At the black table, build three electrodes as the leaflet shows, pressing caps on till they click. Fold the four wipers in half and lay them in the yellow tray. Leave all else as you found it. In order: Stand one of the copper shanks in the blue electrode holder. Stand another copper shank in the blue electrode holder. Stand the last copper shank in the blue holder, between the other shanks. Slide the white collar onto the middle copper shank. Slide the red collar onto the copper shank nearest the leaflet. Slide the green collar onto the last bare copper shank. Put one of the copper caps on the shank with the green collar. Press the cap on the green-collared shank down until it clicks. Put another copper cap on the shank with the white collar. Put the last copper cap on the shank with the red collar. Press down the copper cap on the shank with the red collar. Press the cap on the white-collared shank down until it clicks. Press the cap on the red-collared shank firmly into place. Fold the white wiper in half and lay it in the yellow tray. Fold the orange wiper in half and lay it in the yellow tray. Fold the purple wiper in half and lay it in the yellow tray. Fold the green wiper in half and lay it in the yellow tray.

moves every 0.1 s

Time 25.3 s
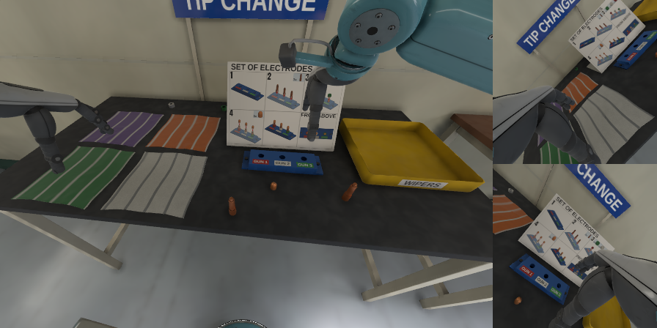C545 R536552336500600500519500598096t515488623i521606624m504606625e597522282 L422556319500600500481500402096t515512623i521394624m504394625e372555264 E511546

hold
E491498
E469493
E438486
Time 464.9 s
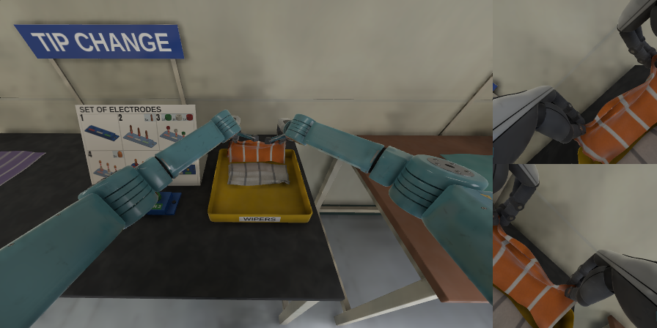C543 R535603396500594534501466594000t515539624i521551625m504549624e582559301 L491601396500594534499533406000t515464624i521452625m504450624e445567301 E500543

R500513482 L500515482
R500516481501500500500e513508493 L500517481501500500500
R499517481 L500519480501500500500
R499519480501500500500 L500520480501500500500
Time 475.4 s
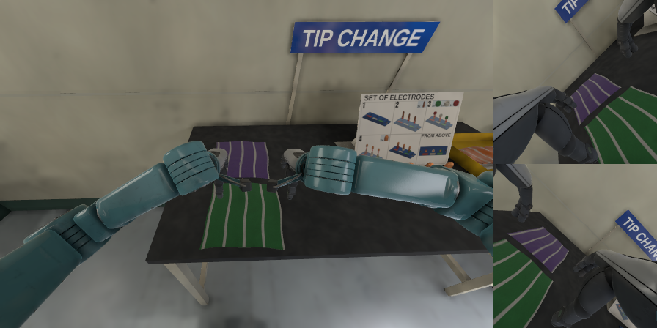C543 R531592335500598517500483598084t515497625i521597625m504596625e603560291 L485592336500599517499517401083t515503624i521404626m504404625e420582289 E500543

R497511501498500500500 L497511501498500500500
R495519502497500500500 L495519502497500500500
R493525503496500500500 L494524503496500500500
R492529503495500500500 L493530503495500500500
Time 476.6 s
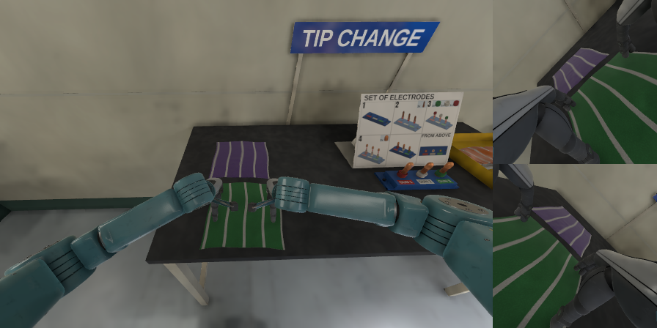C543 R523625337500600502501498600093t515493625i521601625m504600625e593574290 L478625338500600501499501400093t515508624i522399626m504399625e414591278 E500543

R500513500 L499514500
R501510500 L500511500e498500499
R500509500 L501509500e498500499
R500507500 L500506501
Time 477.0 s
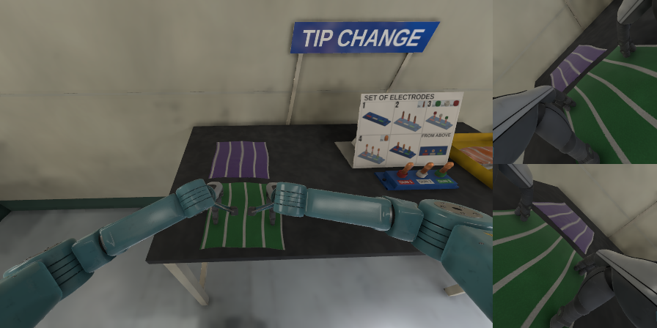C543 R523630337501600501501499600093t515493625i521601625m504600625e593576289 L477630338500600501499501400094t515508624i522399626m504399625e413592277 E500543

R500505500 L500505500
R500504500 L500504499
Rm501501500 Lm501500501
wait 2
Rt500505500i500494500m500494501 Lt500494500i500505500m500507500
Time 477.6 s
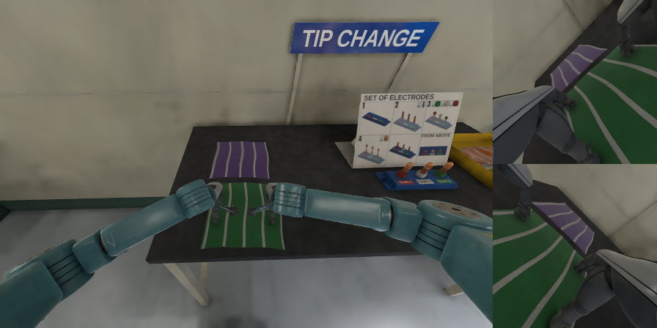C543 R523630338500600501502499600093t515492624i521601625m504600625e592577290 L477630338500600502499502400094t515508624i522399626m504399625e413592277 E500543

R500505499t500511500i500489500m500488500 L500505500499501500500t500488500i500511500m500512500
Rt500512500i500489500m500487500 Lt500487500i500511500
Rt500513500i500489499m501499500 L500505499499500500500t500486500i500511499m501500500
Rt501500501i500489500 Lt500499501i500511500
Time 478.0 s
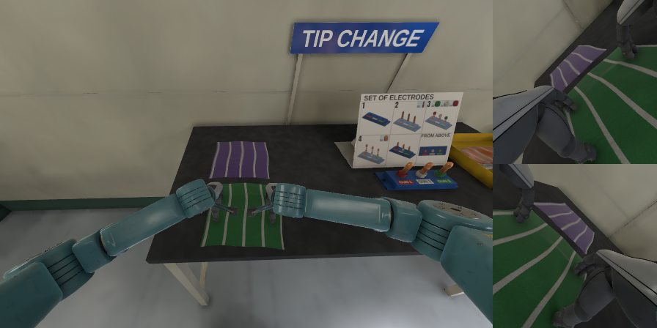C543 R523630338500600501501499600078t514499624i521587625m504596625e592577290 L477630338500600501499501400077t515499624i521413625m504402625e413592278 E500543

Ri500488500 Li500512500
Ri500487500 Li500513500
Ri500488500 L500505499i500512500
Ri500495500m500499500 Lt501494501i500504500m500503501
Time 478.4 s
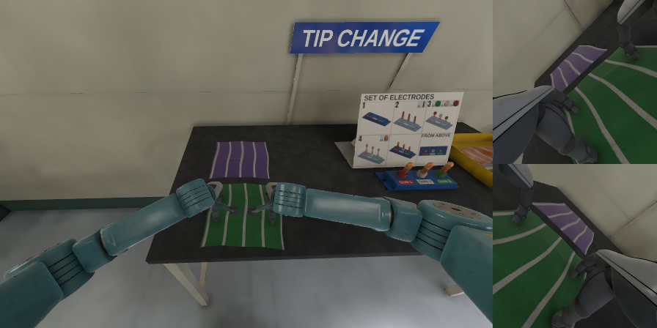C543 R523630338500600502502498600077t515496625i521578626m505597625e592577290 L477630339500600502499502400077t514502625i522420626m505400625e413592277 E500543

Rt501516501i500491498m500493500 Lt501476500i499513498m500510500
Rt502534500i499481496m500487500 Lt503459497i499523495m500515500
Rt503548495i499473493m500483499 Lt503453493i499526493m500517499
Rt503546493i499479494m500484499 Lt504456490i499519494m500516498
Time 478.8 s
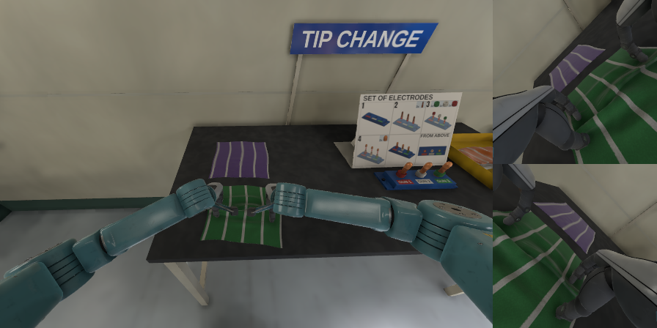C543 R522630337500600500501500600043t514512626i520557621m505583625e592577290 L478630338500600500499500400024t516469623i520444620m505416625e413592278 E500543

R502506505t504542490i500486495m500487498 Lt504463485i499519494m500520497
Rt505540484i500484495m500482497 Lt503480490i500517495m500520497
Rt503526488i499484496m500483497 Li500518494
Ri500482494m500485497 Lt504477489i502519493m500512498
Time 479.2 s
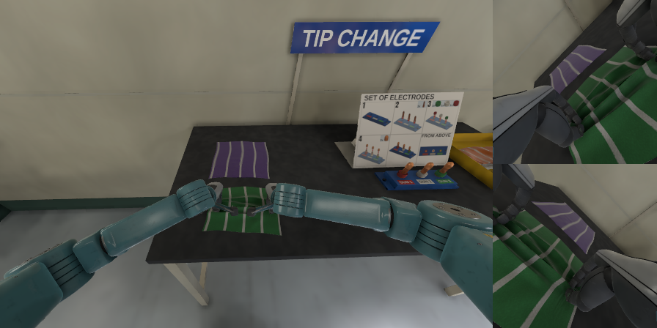C543 R523631337500600501501499600004t515537621i519550621m505563621e592577290 L478631338500600501499501400005t516462621i519448621m505435622e413592277 E500543

Rt504524488i501480492m500491498 Li502519493m500508499
Rt503521491i499481493m500495500 Lt502480491i499517494m500504500
R501504499500500500500t502515494i499485495m500497501 Lt501485494i500514496m500501501
R501504499t501510497i499488497m500498502 Lt501491498i499510498m500500502
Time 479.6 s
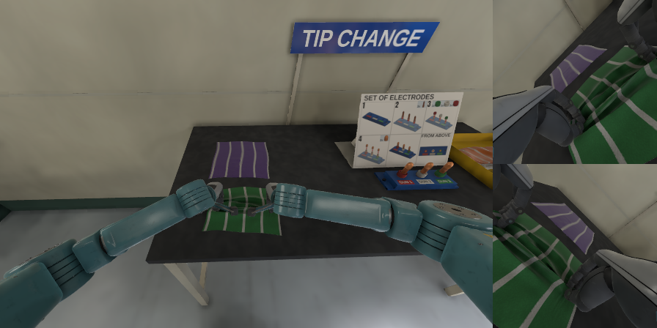C543 R523630338500600502501498600003t515535622i520548623m505559622e593577289 L477630338500600501499501400000t515459620i523452623m505439622e413592277 E500543

Rt501506499i500491498 Lt501499501i497506499m500499502
Rt501504499i500493498m500500501 Lt500503502i496502500
Rt500504500i498496499m500500501 L498504499500500501500t501503502i499502500
R500505499t500503500i498497499 Lt502503502i500501500m500499501
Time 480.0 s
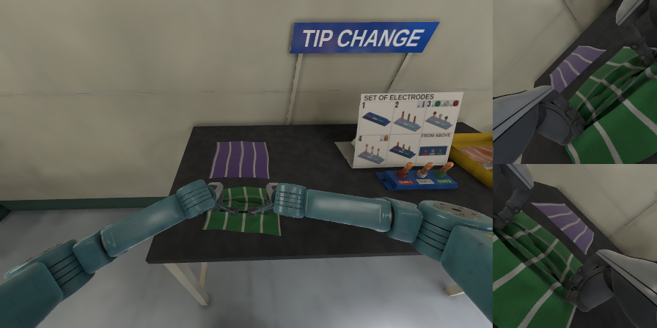C543 R523630338500600502501498600004t515533623i522546624m505559624e593577289 L478630338501600502499502400000t513461622i521454624m505438624e414593277 E500543

Rt501502500i499498499 Lt502503502
Rt501501500 Lt502503501
Rt501500500i500498499
Rt501501500i500497499 Lt503501501m500500501
R500503499t501505499i499494498m500498500 L498503500t503497499i499504498m500501500
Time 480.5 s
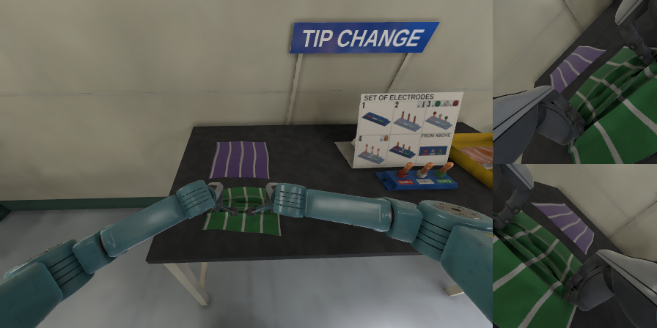C543 R523630338500600502501498600005t514534623i521547625m505559624e592577290 L478630338500600502499502400001t513463623i521454624m505438624e413593277 E500543

R500502499t502510497i499491496m500497499 L499501500t503492498i499506498m500503500
R500499499t502511497 L499499500t503491497i499507497m500503499
R500497499i498491496 L500497499
R499494500 L500494499m500502499
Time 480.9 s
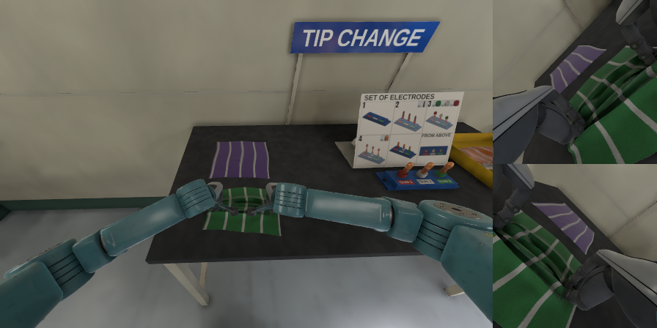C543 R523630337500600501501499600002t515535623i522547624m505557624e593576289 L478630338500600501499501400000t513461623i521455624m505441624e413592277 E500543

R499492500 L501492500
R499490500m500498500 L501490500
R499490500e501493504 L501489500
R500489500 L501489500
